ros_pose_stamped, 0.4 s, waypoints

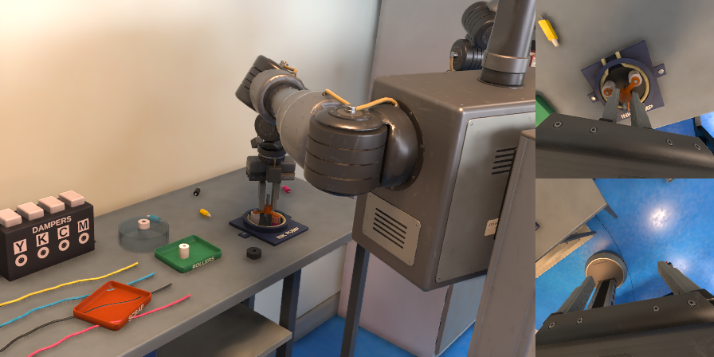R 426 -352 249, 0 0 -100, 0 -100 0, 110. L 626 30 60, 0 0 -100, -30 -95 0, 20. Base. Camera -562 768 700, 79 -49 -38, -50 -86 8
right_pose: {position: {x: 0.4263, y: -0.3523, z: 0.2487}, orientation: {x: -1.000, y: 0.000, z: 0.000, w: 0.000}}
right_gripper: {position: 0.1100}
left_pose: {position: {x: 0.6261, y: 0.0299, z: 0.0596}, orientation: {x: -0.988, y: 0.152, z: 0.001, w: 0.000}}
left_gripper: {position: 0.0196}
base: {forward: 0.0000, left: 0.0000, turn_left: 0.000}

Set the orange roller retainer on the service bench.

right_pose: {position: {x: 0.4263, y: -0.3522, z: 0.2487}, orientation: {x: -1.000, y: 0.000, z: 0.000, w: 0.000}}
left_pose: {position: {x: 0.6253, y: 0.0318, z: 0.1132}, orientation: {x: -0.988, y: 0.152, z: 0.002, w: 0.000}}
left_gripper: {position: 0.0138}
